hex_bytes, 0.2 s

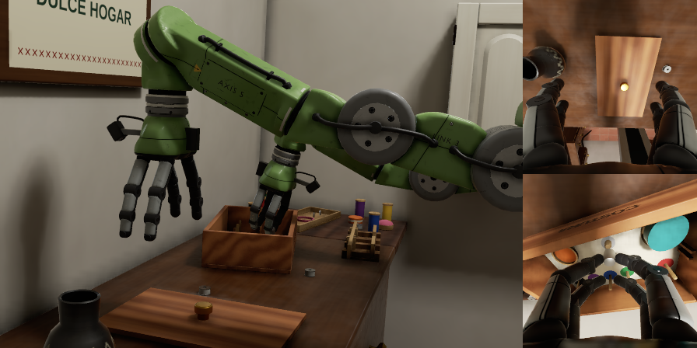R 21 296 1297, -24 97 9, -35 0 -94, 15, tips 18 -15 147, 18 15 147, -18 13 145, -18 -14 145. L -131 189 844, 0 100 0, 31 0 95, 126, tips 18 74 147, 18 -74 147, -18 -74 147, -18 74 147. Base. Camera 359, 1 14 99, 100 -5 0

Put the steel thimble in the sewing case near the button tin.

80D7F780F800800800FFE800800800800800800800800800800800800800800800800800800000800800800800800800800800800800800800800800800
